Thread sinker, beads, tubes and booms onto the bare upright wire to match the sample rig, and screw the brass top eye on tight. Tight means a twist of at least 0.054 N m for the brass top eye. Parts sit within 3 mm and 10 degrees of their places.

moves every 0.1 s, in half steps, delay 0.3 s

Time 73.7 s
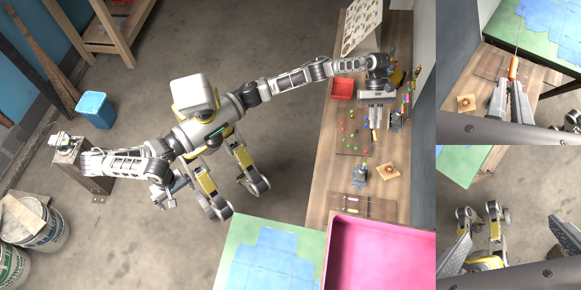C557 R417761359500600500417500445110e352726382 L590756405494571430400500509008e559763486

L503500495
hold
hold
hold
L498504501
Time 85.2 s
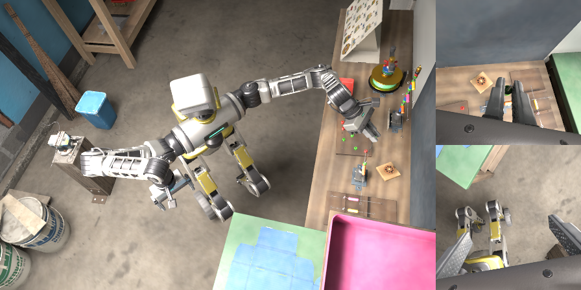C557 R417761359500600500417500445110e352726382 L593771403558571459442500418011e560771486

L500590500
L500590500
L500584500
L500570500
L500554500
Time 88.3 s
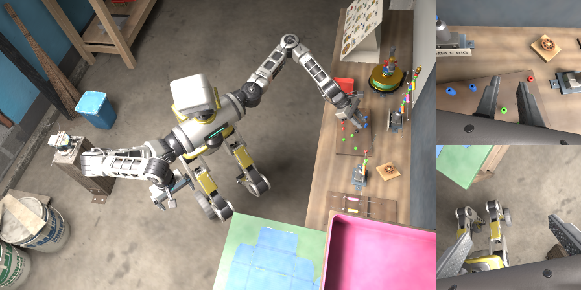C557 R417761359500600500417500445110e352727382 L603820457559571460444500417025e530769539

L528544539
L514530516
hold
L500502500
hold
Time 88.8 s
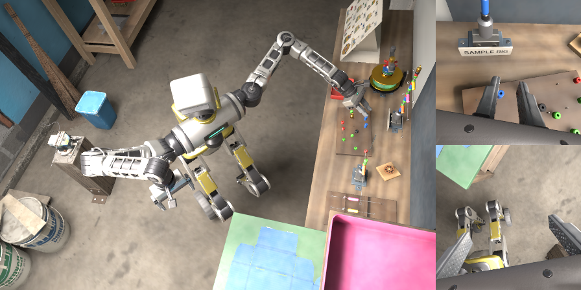C557 R417761359500600500417500445110e352726382 L614829474559571460444500417025e528769540

L499504498
L499518498
L499534498
L502540499
L502536499
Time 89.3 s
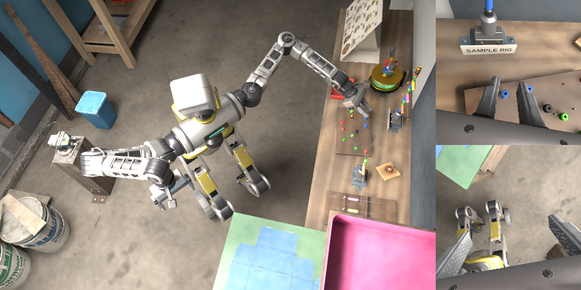C557 R417761359500600500417500445110e352726382 L614831474559571460444500417025e529769539

L500524500500498500500
hold
hold
hold
L501500502500500500496
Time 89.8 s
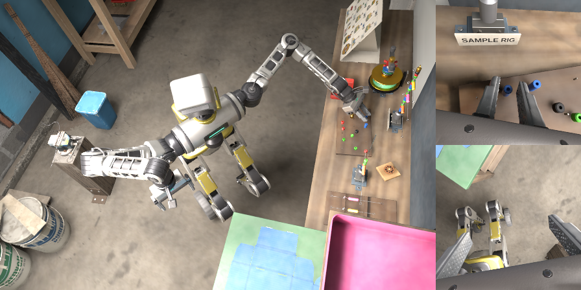C557 R417761359500600500417500445110e352726382 L614839474559571461445500417025e531770538

hold
L500500500500500500496
hold
L500500500500500500496
hold
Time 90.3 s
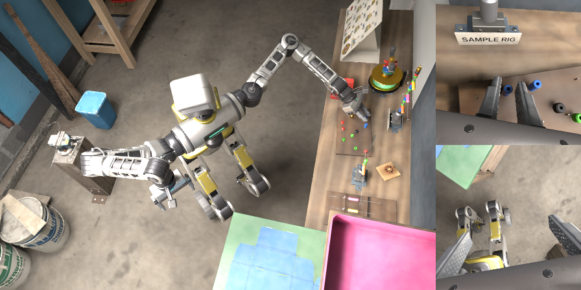C557 R417761359500600500417500445110e352726382 L614839474559571461445500417017e531770538

L500500500500500500496
hold
L500500500500500500497
hold
hold
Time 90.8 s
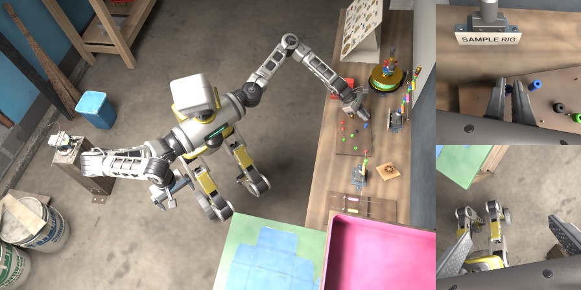C557 R417761359500600500417500445110e352726382 L614839474559571461445500417011e531770538

hold
L500486500
L499468498499500498500
L499450485495498491500
L499440471490494482500
L496430449486492477500
L492424431484492476500
L491420421485494475500
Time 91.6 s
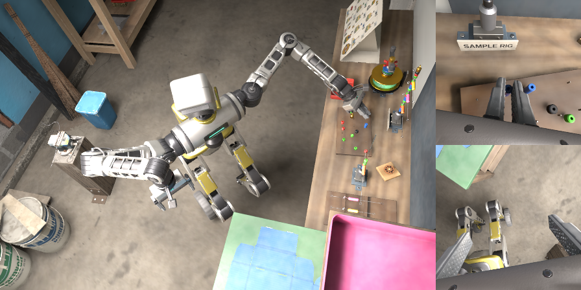C557 R417761359500600500417500445110e352726382 L614831472563567460446500416011e529770540

L490420419488494477500
L487420422489494480500
L484418425491494484500
L479416431492496488500
L477414436494498489500
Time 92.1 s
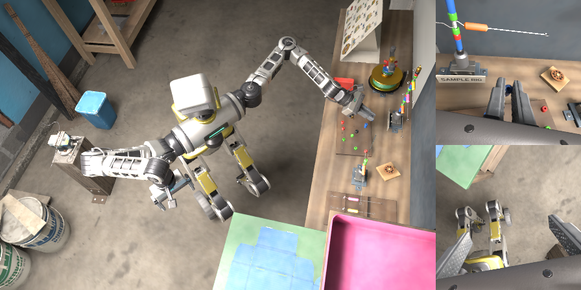C557 R417761359499600500417500445110e352726382 L611811453577547457452501412011e532777537

L474412441
L470410447
L466410454501500502500
L463408459502502506500
L461410460506504513500
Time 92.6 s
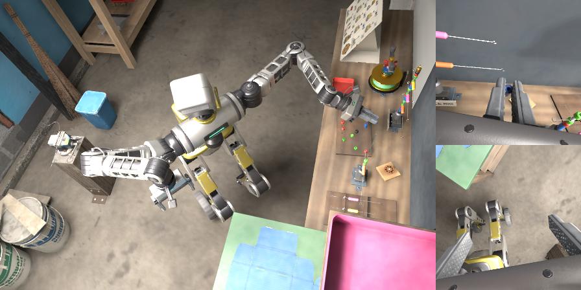C557 R417761359499600500417500445110e352726382 L605788436582537457454500411011e543777527

L460412461510506518500
L459420453514508523500e543460408
L462428441515510527500
L473444425518512528500
L488468413517512526500
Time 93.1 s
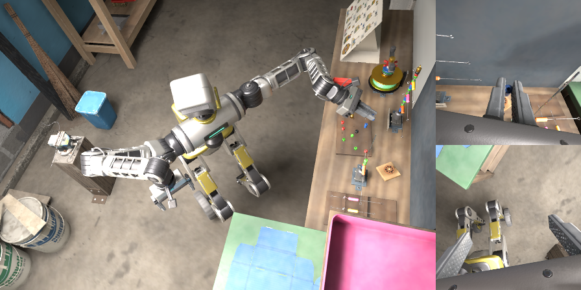C557 R417761359499600500417500445110e352726382 L595764425576548457451500413011e554772509

L506488422513508519500
L517502444508504512500
L517506469504502505500
L510504484501502502500
hold
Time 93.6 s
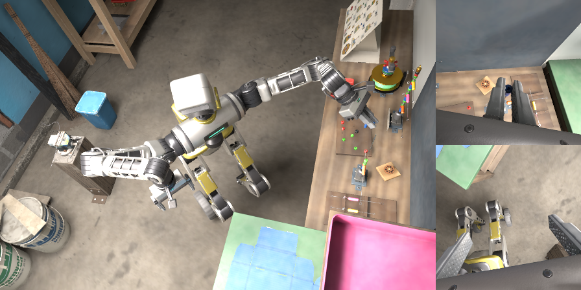C557 R417761359499600500417500445110e352726382 L591754406559569459443500418011e558761483

hold
hold
L501504502
L501508502
L501512502
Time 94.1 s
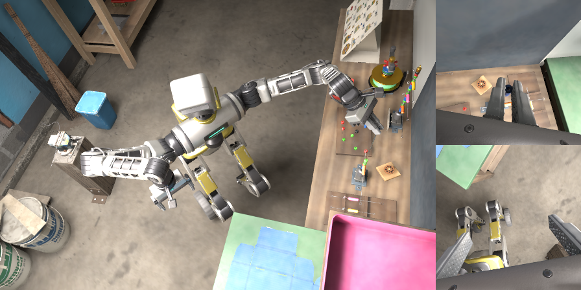C557 R417761359500600500417500445110e352726382 L593754402558571459442500418011e558760481

L500516500
L500526500
L502538499
L502554499
L500568500
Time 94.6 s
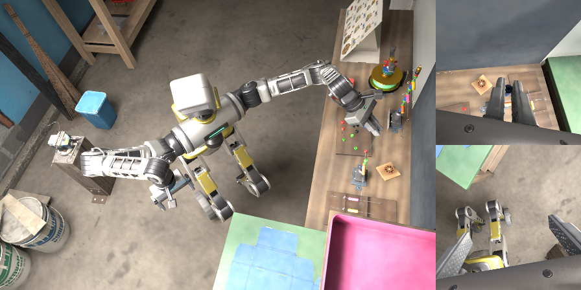C557 R417761359500600500417500445110e352726382 L593758403558571459442500418011e559762483

L500580500
L500586500
L501586502
L501586502
L500584500e496514525
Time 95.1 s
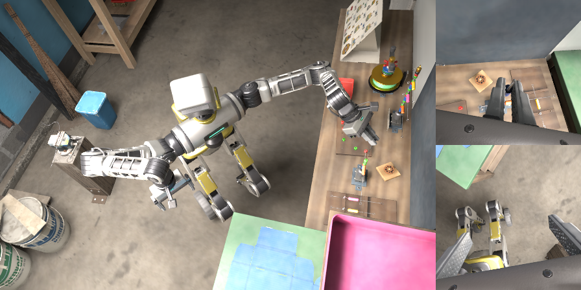C557 R417761359500600500417500445110e352726382 L593777403558570459442500418011e559770490

L500580500e497514522
L500564500
L500552500
L500530500
L500514500
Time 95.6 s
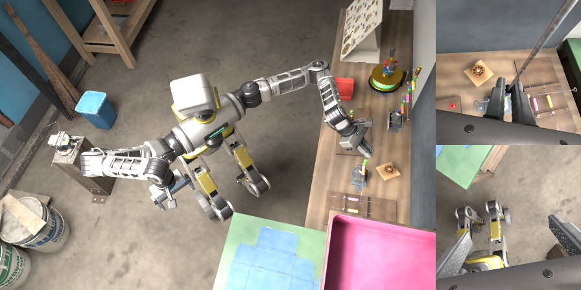C557 R417761359500600500417500445110e352726382 L593798403558571459442500418011e558775495

L500504500
hold
hold
L500500500500500500513
hold
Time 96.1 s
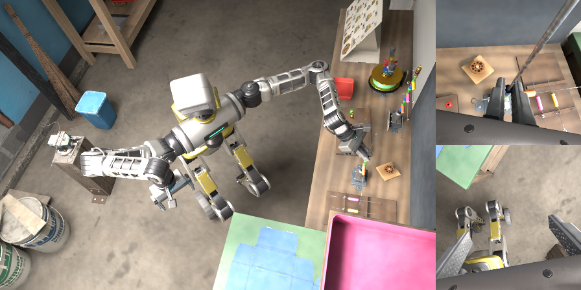C557 R417761359500600500417500445110e352726382 L593802403558571459442500418011e558776496

hold
hold
L490496508
L471488520
L456480533
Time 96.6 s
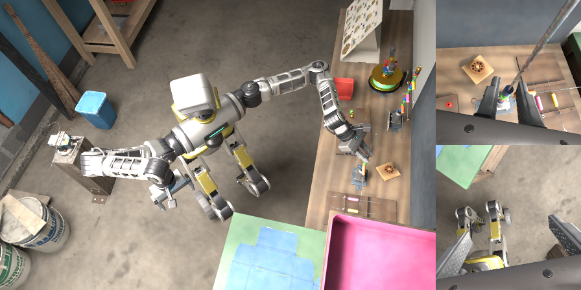C557 R417761359500600500417500445110e352726382 L593802403558571459442500418024e558776496

L447480545
L458496558500500500503
L483526575499502498500
L507552584499502498500
L518566585499502498500
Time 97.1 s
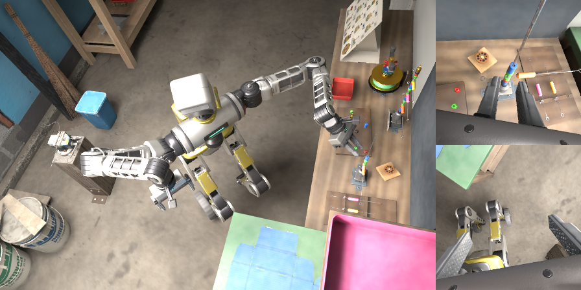C557 R417761359500600500417500445110e352726382 L583799413558570459442500418026e555776506

L515566584497500497500
L509560590e431496584
L504550596500502500500e421498581
L501544599500506500500
L501544599501506502500
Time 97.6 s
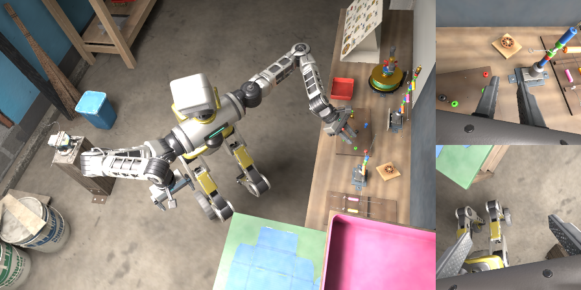C557 R417761359500600500417500445110e352726382 L585815435560568457442500419027e540776530

L504548596503506503500
L509552579504506505500
L509556552503506503500
L505546528
L501524510
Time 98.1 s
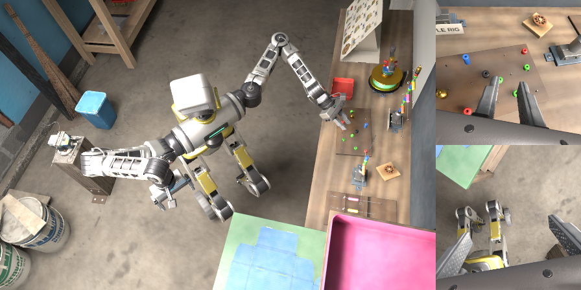C557 R417761359500600500417500445110e352727382 L586827460556570455437500422027e520772545

L501504502501500502500
hold
hold
hold
L500516500
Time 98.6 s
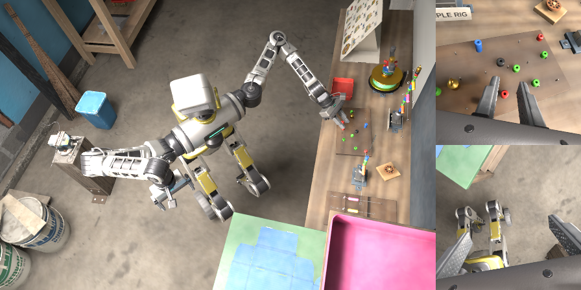C557 R417761359500600500417500445110e352727382 L587833464554571455436500423027e519771545

L500530500
L502534499
L500530500
L500520500
L500508500
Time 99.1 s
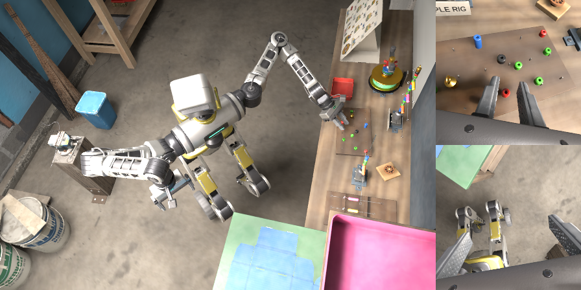C557 R417761359500600500417500445110e352727382 L587838464554571455436500423027e521773545

hold
hold
L500500500500500500496
hold
hold
L500500500500500500496
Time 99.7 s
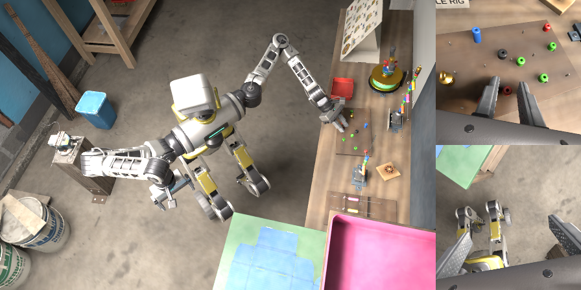C557 R417761359500600500417500445110e352727382 L587841464554571455436500423027e521774544

hold
L500500500500500500496
hold
L500500500500500500496
hold
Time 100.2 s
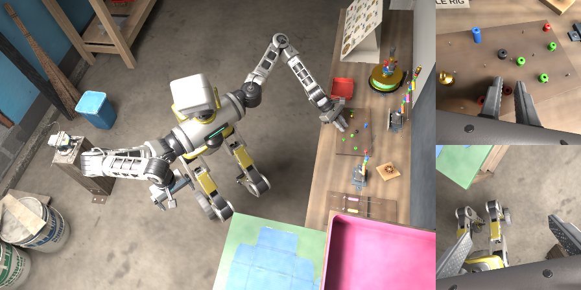C557 R417761359500600500417500445110e352727382 L587841464554571455436500423015e521774544

L500500500500500500497
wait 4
L500486500
L501468497499498498500
L504446486496492493500
L508430468490486489500
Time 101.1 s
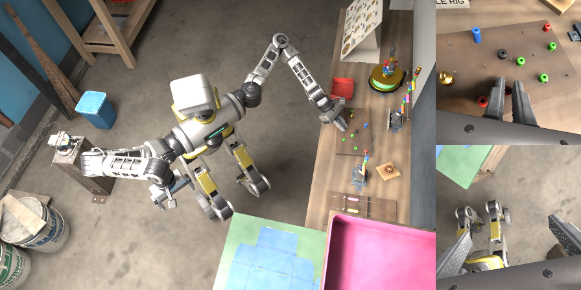C557 R417761359499600500417500445110e352727382 L587840464554571455436500423012e521773545

L512422448489484485500
L515418432491484484500
L517416425491484486500
L515414423492488488500
L511414427494490489500
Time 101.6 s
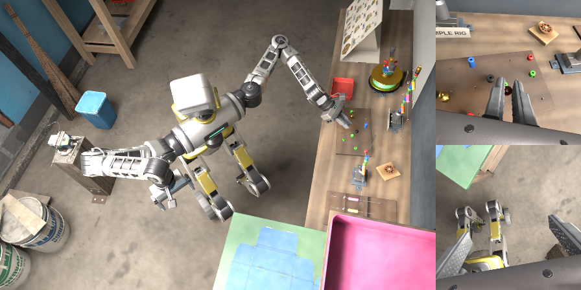C557 R417761359500600500417500445110e352727382 L590821453566561457445500416012e525778543

L508412430496492493500
L506408435496494495500
L501406439
L496404444
L494402449503500501500
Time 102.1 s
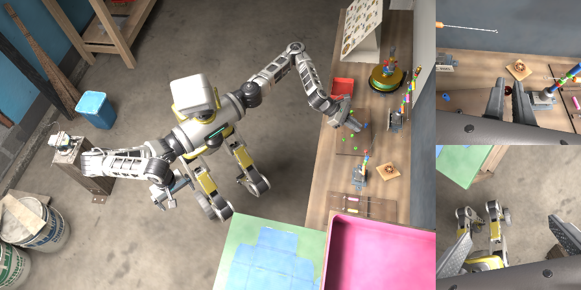C557 R417761359499600500417500445110e352727382 L592798434574554460453500412012e543778527

L489400455504504505500
L486398458505506509500e532462426
L482398464506510513500
L481402462509512514500
L492424444512514517500
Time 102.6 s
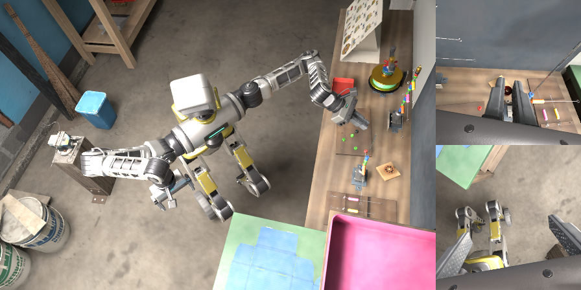C557 R417761359499600500417500445110e352726382 L590772421572557460451500413012e554772508

L506448429512512517500
L520482434508508512500
L530504452
L525512473
L513508487500498500500
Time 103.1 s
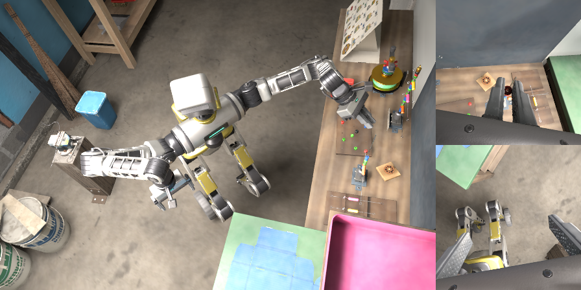C557 R417762359500600500417500445110e352726382 L589754406558570459442500418012e558760486

L505502496
hold
hold
L500500500
hold
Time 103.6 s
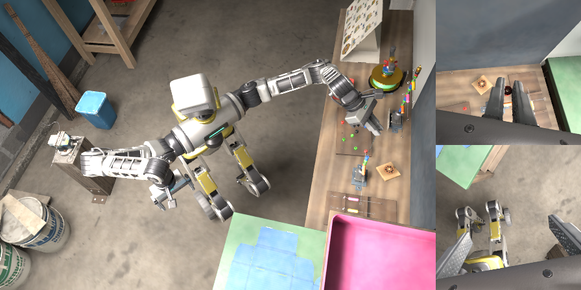C557 R417761359500600500417500445110e352726382 L593756402558571460443500418012e558760482

L500506500
L500512500
L500514500
L500518500
L500528500
L500540500
L500558500
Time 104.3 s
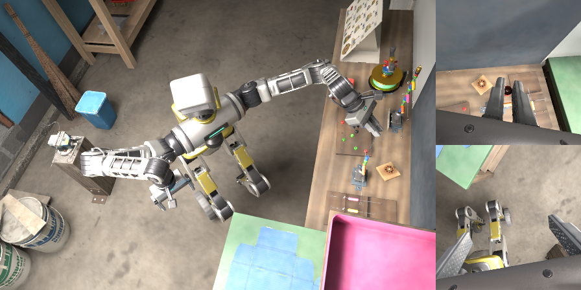C557 R417761359500600500417500445110e352726382 L593758402558571460443500418012e558761484

L500576500e500522532
L500588500e499528536
L500590500
L500590500
L500584500
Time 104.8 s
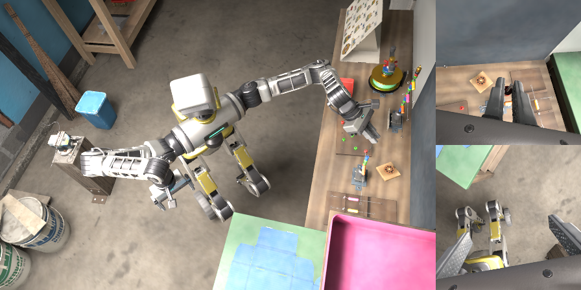C557 R417761359500600500417500445110e352726382 L593773402558571460443500418012e559767490

L498572501
L498554501
L500532500
L500514500
L500506500
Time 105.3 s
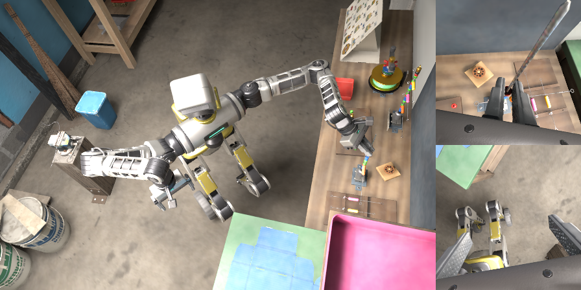C557 R417761359500600500417500445110e352726382 L593795402558571460443500418012e558774495

hold
hold
hold
L500500500500502500513
hold
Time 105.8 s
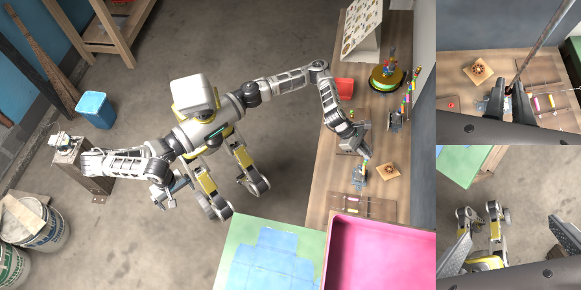C557 R417761359500600500417500445110e352726382 L593798402558571460443500418012e558774495

hold
hold
L492496507
L475488519
L458482531500498500500
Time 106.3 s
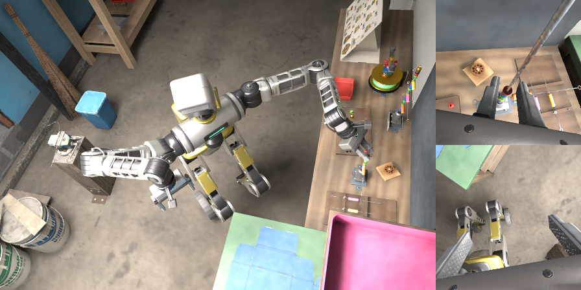C557 R417761359500600500417500445110e352726382 L593798402558571459442500419025e558774495

L447482538500496500500
L456504546501490502500
L476540554501482502500
L500570557500476500503
L520582554500476500500
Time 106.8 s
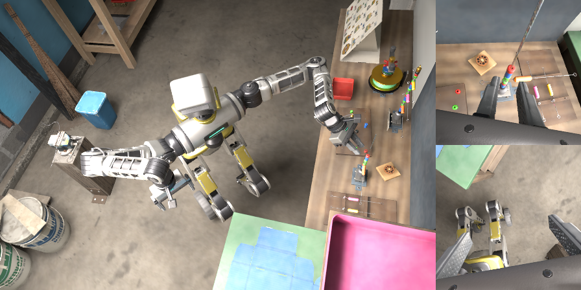C557 R417761359500600500417500445110e352726382 L583795411559571461445500417025e557774502

L532582557500478500500
L536576564500480500500
L538572565500482500500
L541574560500488500500
L536572545500494500500
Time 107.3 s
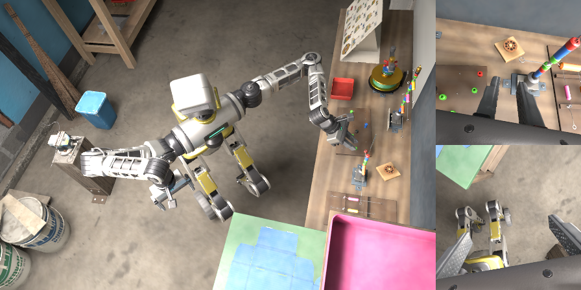C557 R417761359500600500417500445110e352726382 L588815427566570474463500407026e552778513

L523566524
L511546509
L503522503
hold
hold
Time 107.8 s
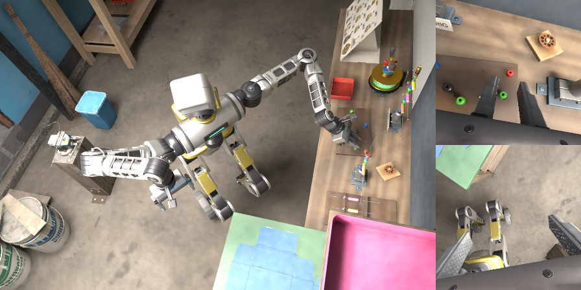C557 R417761359500600500417500445110e352726382 L595833436567570478469500405028e549778518

hold
hold
hold
L499498498
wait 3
L499516498501500502497
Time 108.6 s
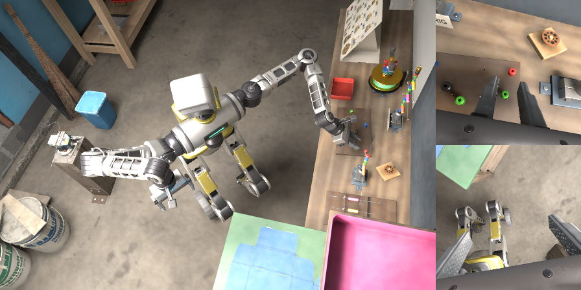C557 R417761359500600500417500445110e352726382 L595833436567570478469500405028e549778518

L499530498
L500536500
L501532502
L500520500
hold
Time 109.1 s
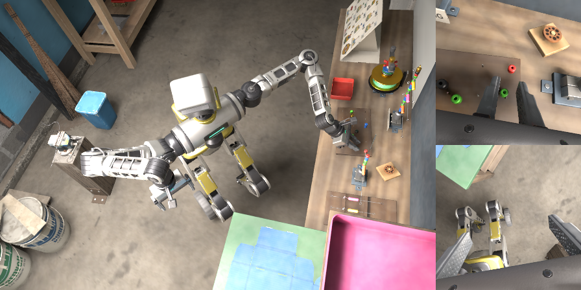C557 R417761359500600500417500445110e352726382 L595838436567571478469500405025e550779517

L500502500
L500500500500500500496
hold
L500500500500500500496
hold
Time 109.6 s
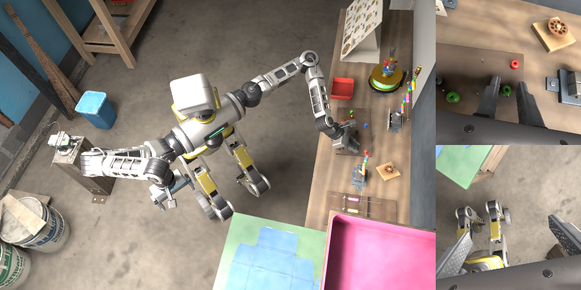C557 R417761359500600500417500445110e352726382 L595841436567571478469500405021e550779516

L500500500500500500496
hold
L500500500500500500496
hold
hold
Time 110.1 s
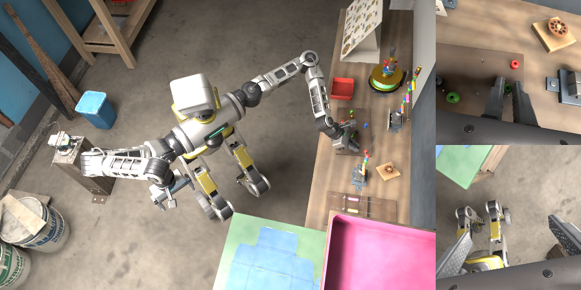C557 R417761359500600500417500445110e352726382 L595841436567571478469500405013e550779516

hold
L500484500500500500497
L499466498
L498442494
L498422488
L496404480
L492394475503502501500
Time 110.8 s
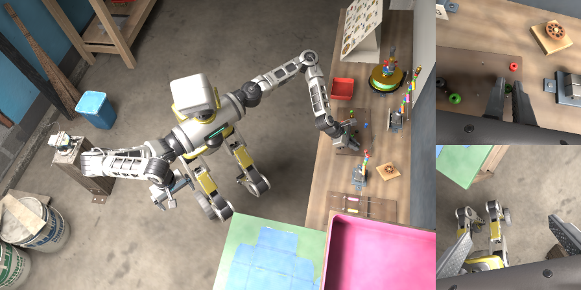C557 R417761359500600500417500445110e352726382 L595836436567571478469500405012e550778517

L487390475503504501500
L485390475500506500500
L482392477500508500500
Re500500500 L478392478500508500500e513482470
L477390480500510500500
